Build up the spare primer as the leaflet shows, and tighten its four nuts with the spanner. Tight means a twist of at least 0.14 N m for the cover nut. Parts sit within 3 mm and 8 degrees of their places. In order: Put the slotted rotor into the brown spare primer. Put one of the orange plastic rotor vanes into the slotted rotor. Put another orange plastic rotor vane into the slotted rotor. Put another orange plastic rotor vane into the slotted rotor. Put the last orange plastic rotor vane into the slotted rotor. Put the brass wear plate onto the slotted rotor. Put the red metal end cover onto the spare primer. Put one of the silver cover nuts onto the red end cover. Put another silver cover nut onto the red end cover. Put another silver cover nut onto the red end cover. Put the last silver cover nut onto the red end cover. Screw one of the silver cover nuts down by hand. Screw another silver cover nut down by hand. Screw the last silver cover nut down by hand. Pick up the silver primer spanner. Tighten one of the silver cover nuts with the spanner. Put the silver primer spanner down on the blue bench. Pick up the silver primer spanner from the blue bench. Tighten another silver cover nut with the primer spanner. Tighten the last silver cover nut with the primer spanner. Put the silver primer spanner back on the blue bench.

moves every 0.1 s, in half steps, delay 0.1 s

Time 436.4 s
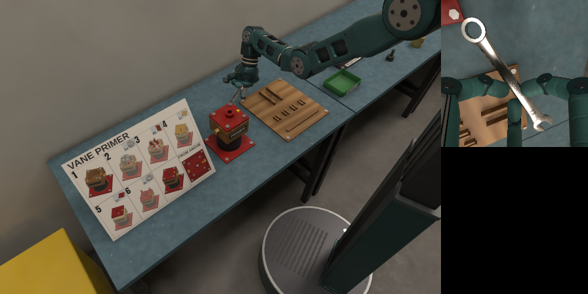C552 R517709491485594529493470595017t500484635i515509636m486508635e560637437

R499488503507464496500
R499488503507464496500
R499488503507464496500
R498488501509462495500
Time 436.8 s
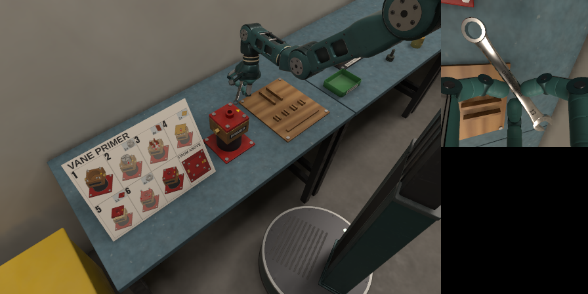C552 R516707491480594529470466589017t500484635i515509636m486508635e560637436

R497488499507462493500
R497488499506464494500
R497486499506464494500
R497488499506464494500
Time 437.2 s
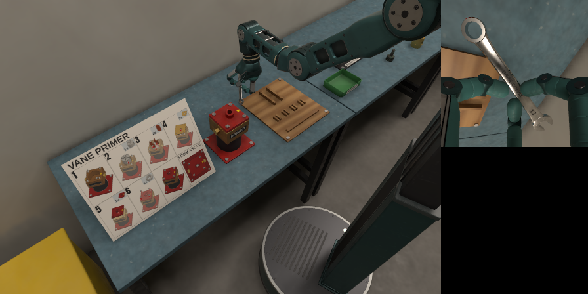C552 R516705491476593528445463575017t500484635i515509636m486508635e559637435

R496490498506462494500
R498488497507462493500
R497488495506464491500
R497490495505464492500
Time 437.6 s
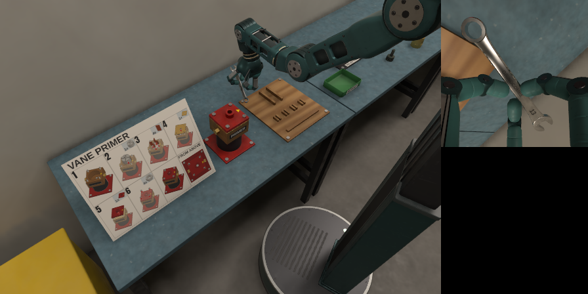C552 R515702491473593525425463555017t500484635i515509636m486508635e558638434

R495490496505464492500
R497490495505464492500
R496490493505462492500
R498490492505462492500
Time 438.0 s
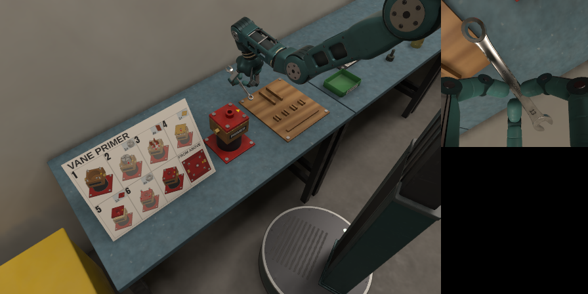C552 R514700489472594520411467531017t500484635i515509636m486508635e557638432

R498492492505464492500
R496492490502464492500
R495492491502462492500
R496492493505462492500
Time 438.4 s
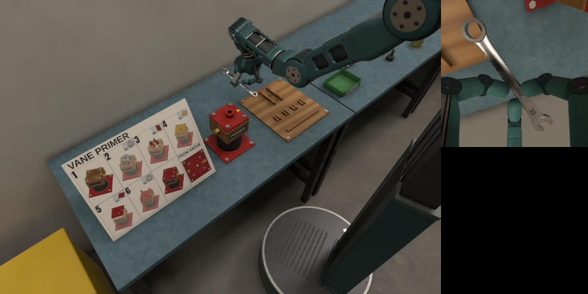C552 R513698487473595514404472504017t500484635i515509636m486508635e556639430

R496492490504464491500
R496492490502464492500
R498494492502464492500
R498496489504462491500
